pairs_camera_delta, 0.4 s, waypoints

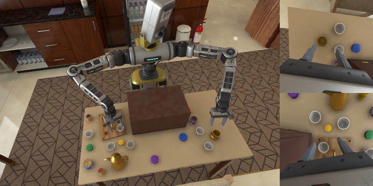R -156 232 1085, 20 81 55, -86 41 -29, 71. L 502 200 1046, 5 83 55, -100 4 3, 64. Base. Camera 1105, -5 -64 -77

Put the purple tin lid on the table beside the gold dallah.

R: position x=+37 y=+39 z=-66 rotation rx=+1.6 ry=+3.1 rz=+4.7 | L: position x=-31 y=-72 z=-44 rotation rx=-9.1 ry=-1.0 rz=-1.6
